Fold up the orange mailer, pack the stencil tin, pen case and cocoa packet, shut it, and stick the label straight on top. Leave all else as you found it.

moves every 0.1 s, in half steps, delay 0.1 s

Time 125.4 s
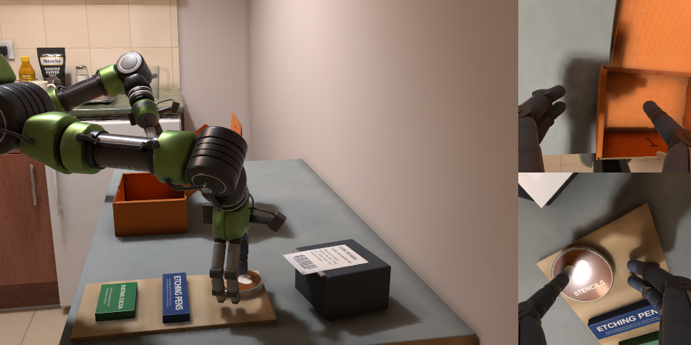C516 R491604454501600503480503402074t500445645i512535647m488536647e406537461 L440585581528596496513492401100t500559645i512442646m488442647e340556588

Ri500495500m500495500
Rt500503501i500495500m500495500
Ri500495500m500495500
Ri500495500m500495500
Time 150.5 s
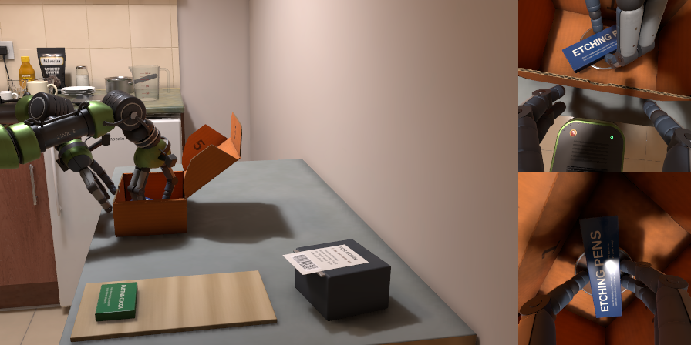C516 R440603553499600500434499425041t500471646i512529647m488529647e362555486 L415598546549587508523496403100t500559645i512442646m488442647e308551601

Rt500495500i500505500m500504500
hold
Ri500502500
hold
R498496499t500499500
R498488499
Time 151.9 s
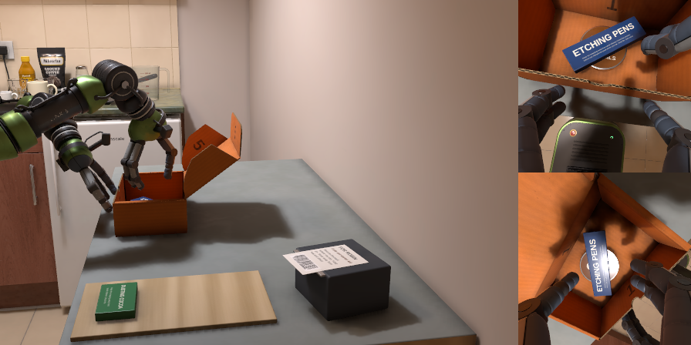C516 R441584542504600501432504427068t500457646i512542647m488542647e358556482 L415598546549587507523496403100t500559645i512442646m488442647e308551601

R516492333500518500500
R515494330500520500500
R512496331500522500500
R508500333499528502500
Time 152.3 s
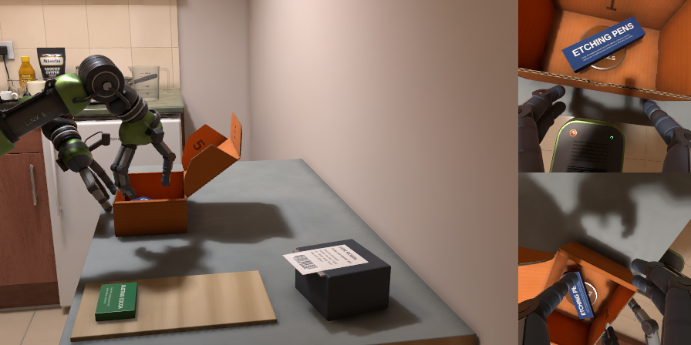C516 R444582514504600501424504435069t500456646i512542647m488543647e350556478 L415598546549587508523496403100t500559645i512442646m488442647e309551601

R505504330498534503500
R502508331498538503500
R504510329498542503500
R502510331499542504500
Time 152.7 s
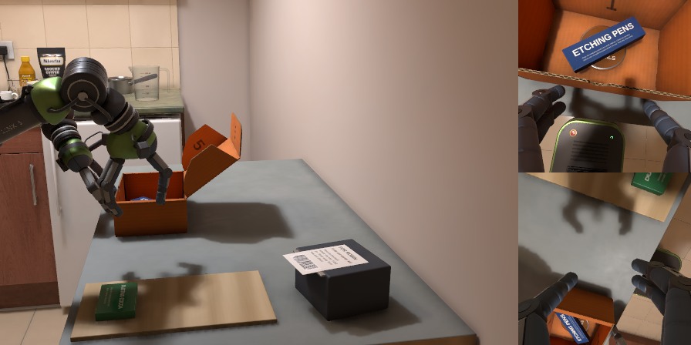C516 R445583486503600501413503450069t500456646i512542647m488543647e347556479 L415598546549587508523496403100t500559645i512442646m488442647e308551601

R501510330499542504500
R501510330498542506500
R502508338496540505500
R502506382498530503500
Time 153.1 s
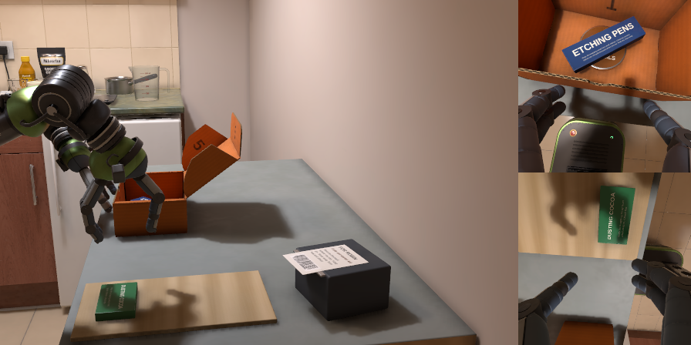C516 R445585458501600501404501472069t500456646i512542647m488543647e351556479 L415598546549587508523496403100t500559645i512442646m488442647e308551601

hold
hold
R499498494
hold
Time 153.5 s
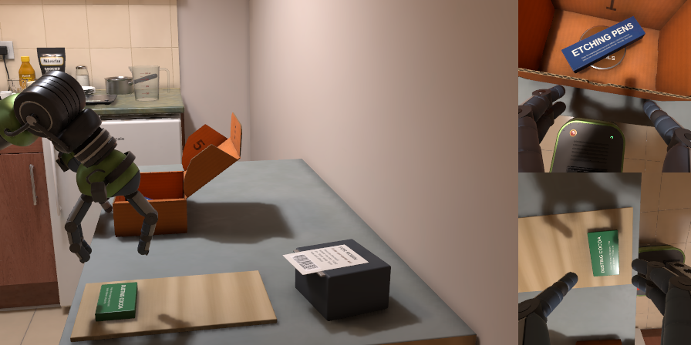C516 R446586447500600501402500482069t500456646i512542647m488543647e354556478 L415598546549587508523496403100t500559645i512442646m488442647e309551601

hold
R499524502
R499548502
R496566502
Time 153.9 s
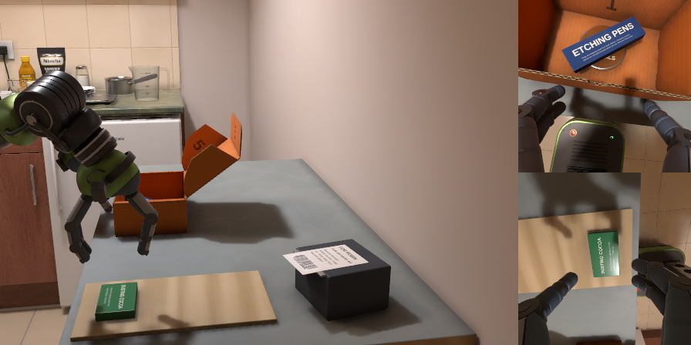C516 R446587447499600500402500482069t500456646i512542647m488543647e353556478 L415598546549587508523496403100t500559645i512442646m488442647e309551601

R497570500
R497568500
R497560500
R497546500
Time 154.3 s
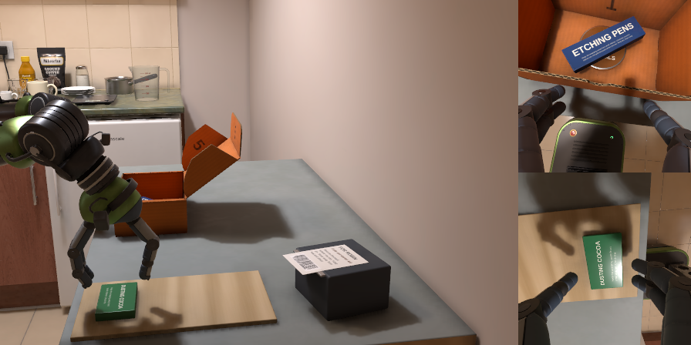C516 R446599447499600500402499482069t500456646i512542647m488543647e351556479 L415598546549587508523496403100t500559645i512442646m488442647e309551601

R497534500
R497524500
R497516500t500504500i500496500m500496500
Rt500505500i500495500m500495500
